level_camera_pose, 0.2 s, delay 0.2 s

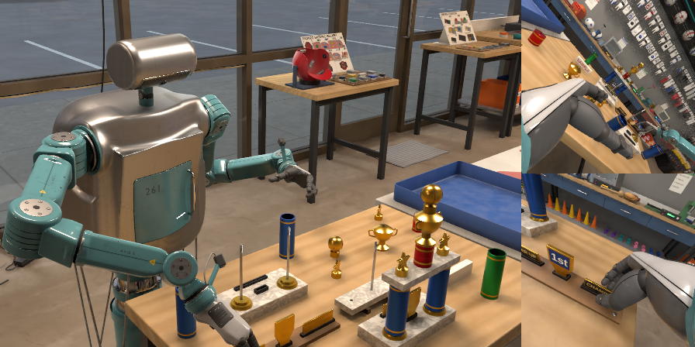R -19 742 918, 29 93 23, 62 0 -78, 20, tips 15 29 125, 21 64 126, 4 64 125. L 95 631 1526, -43 -3 -90, -89 -14 43, 96, tips 15 12 123, 21 -106 124, 4 -106 125. Base. Camera 781, 0 36 93, 100 -1 0
R495685480529593523562500422020t500500500i500500500m500500500 L524658632457497410411486543096t500500500i500500500m500500500 B500500500

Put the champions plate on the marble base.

R495685479529593523562500422007t500507500i500494500m500495500
